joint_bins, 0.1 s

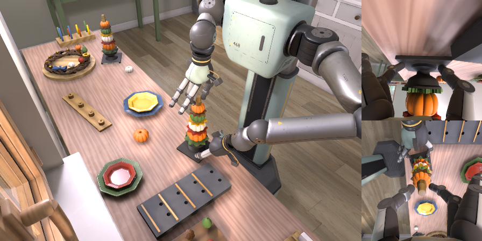R joints 152 -6 -133 103 -27 49 -155, 451 50 264, 1 -1 -100, 100 -1 2, 29, tips 0 -24 145, 23 101 131, 0 23 147, -23 102 129. L joints 84 57 -108 117 -36 8 -32, 443 96 28, 2 -65 -76, 100 3 0, 72, tips 0 45 145, 23 -102 129, 0 -44 146, -23 -103 129. Torso joints 662. Base. Camera 977 560 839, -48 -55 -68, -75 66 -1

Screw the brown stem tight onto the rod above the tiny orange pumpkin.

128 128 128 128 128 128 128 46 128 130 128 128 128 128 128 126 128 128 128 128 128 128 128 128 128 128 128 142 128 128 128 128 128 128 128 128 128 128 128 128 128 128 128 128
